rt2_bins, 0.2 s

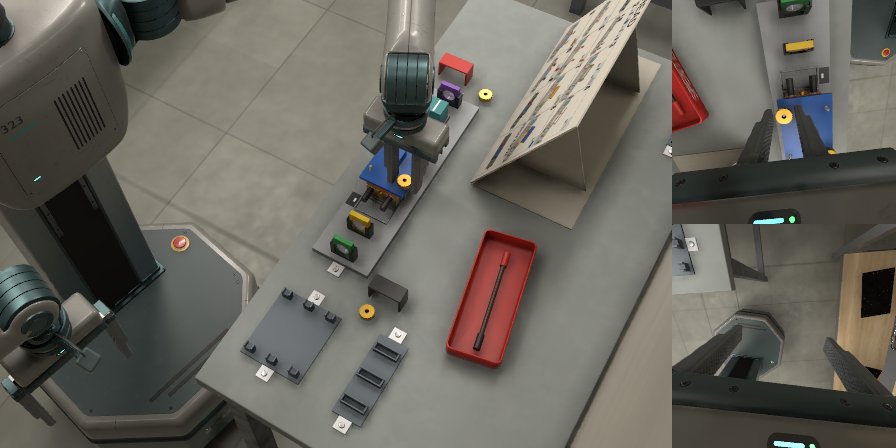R 436 -221 1024, 0 0 -100, 0 -100 0, 128. L 514 377 954, 0 0 -100, -97 -22 0, 33. Base. Camera 1054 -259 2198, -39 34 -86, 72 69 -5

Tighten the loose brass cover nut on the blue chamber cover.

0 128 128 128 128 128 128 0 128 128 128 128 128 44 222 128 128 128
